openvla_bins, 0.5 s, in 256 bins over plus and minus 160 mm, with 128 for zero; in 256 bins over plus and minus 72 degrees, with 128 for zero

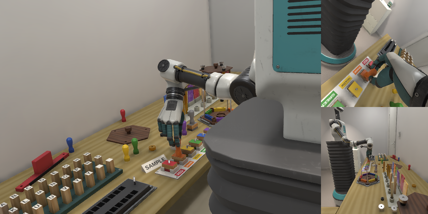R 56 114 1100, 10 94 31, -34 33 -88, 22, tips 15 28 124, 24 66 125, 6 64 125, -10 41 66, -21 39 60. Base. Camera 546, -10 -94 -32

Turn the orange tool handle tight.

129 130 129 135 192 149 7 129 137 126 127 123 127 128 124 127 128 128 126 128 129 126 128 128 128
